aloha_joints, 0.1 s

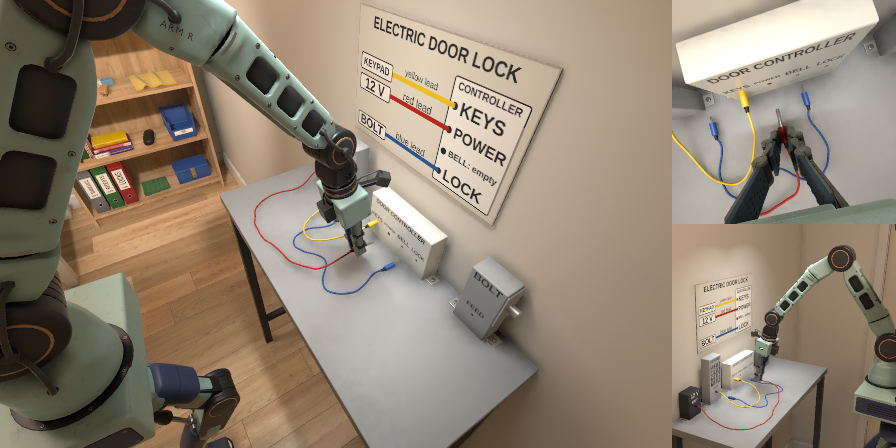R joints -10 29 0 111 -5 26 12, 542 86 60, 24 1 -97, 5 -100 0, 13. Torso joints 353. Base. Camera 260 -351 615, 34 64 -69, 89 -46 0
[-0.178, 0.498, 0.006, 1.946, -0.082, 0.461, 0.206, 0.09, 0.353, 0.000, 0.000, 0.000]

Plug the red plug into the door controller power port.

[-0.171, 0.547, 0.019, 1.851, -0.079, 0.504, 0.189, 0.00, 0.353, 0.000, 0.000, 0.000]
